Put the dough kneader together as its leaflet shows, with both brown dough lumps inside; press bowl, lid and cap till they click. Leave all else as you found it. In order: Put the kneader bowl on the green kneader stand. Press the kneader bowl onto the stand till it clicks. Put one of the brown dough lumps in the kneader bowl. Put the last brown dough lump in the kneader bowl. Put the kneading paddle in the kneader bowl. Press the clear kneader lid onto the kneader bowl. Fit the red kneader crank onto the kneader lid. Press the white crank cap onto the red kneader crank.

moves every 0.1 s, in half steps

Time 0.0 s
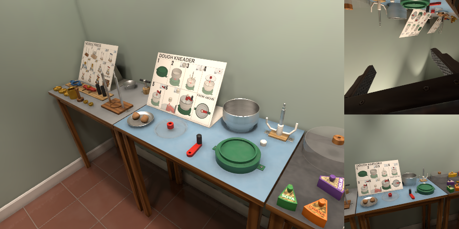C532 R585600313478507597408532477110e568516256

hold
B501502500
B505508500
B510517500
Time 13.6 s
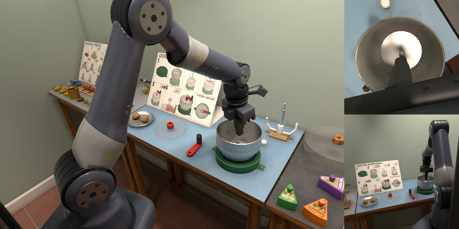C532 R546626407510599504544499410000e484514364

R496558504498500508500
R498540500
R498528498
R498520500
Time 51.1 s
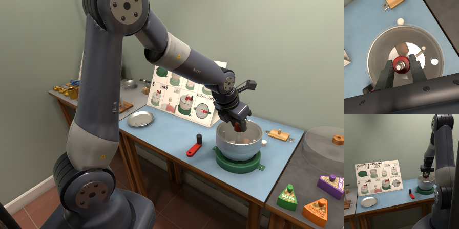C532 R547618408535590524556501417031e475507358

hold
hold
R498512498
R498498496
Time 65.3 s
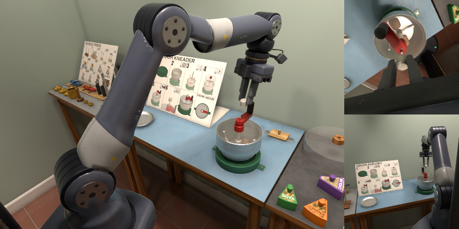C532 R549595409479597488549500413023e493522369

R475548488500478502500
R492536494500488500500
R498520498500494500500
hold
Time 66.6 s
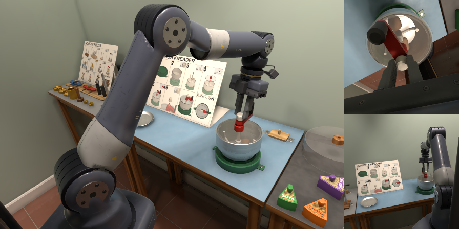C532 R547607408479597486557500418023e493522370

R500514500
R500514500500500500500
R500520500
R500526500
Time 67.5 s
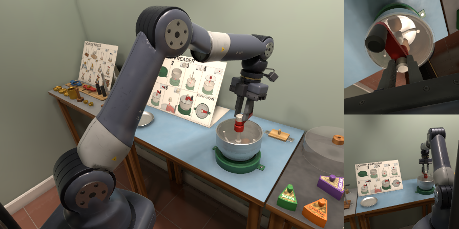C532 R547609408479597485557500418023e494523371

R498500496500500500510
R498496496
hold
hold
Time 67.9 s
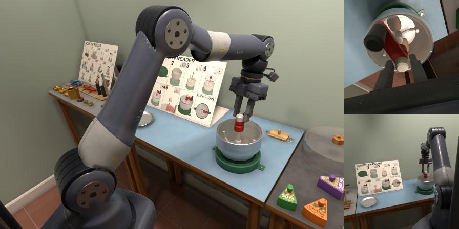C532 R547608408479597485557500418033e493523370

R498496498500500498511
R496488498
R494476496
R489456491
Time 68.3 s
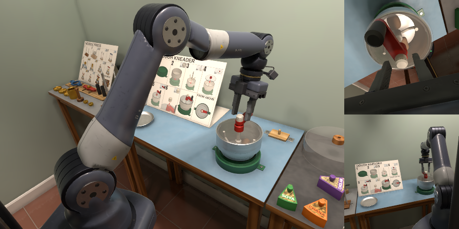C532 R546606407480597485557499418044e492521370

R481438487500500500536
R467432478
R456432469
R452440467
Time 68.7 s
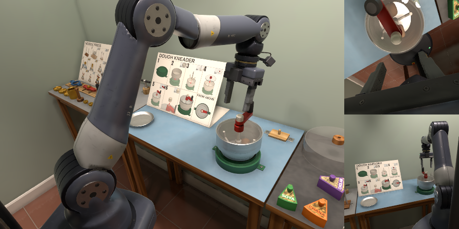C532 R540592403480597485557499418071e484514364

R454448469
R465464476
R479478485
R490490493
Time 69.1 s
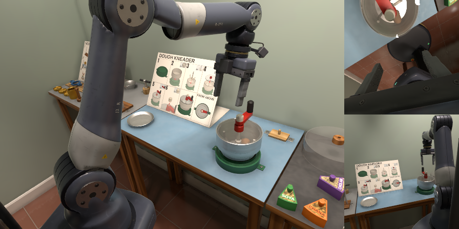C532 R533584398480597485557499418080e476508359

R496496498
hold
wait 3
R502500498
hold
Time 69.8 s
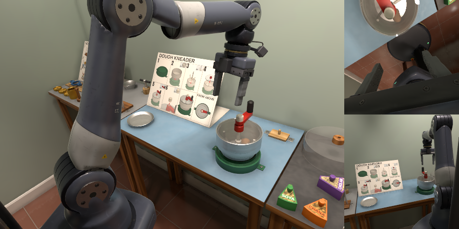C532 R532583398480597485557499418080e476508359

hold
R498500500
hold
hold
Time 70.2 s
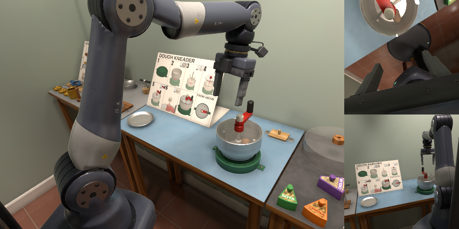C532 R533584398480597485557499418080e476508359

hold
hold
hold
hold
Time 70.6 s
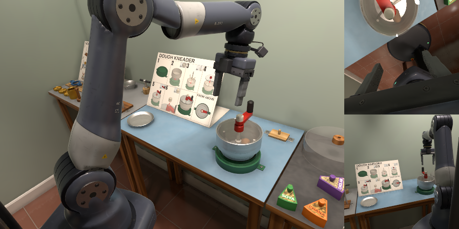C532 R533584398480597485557499418080e476508359

done
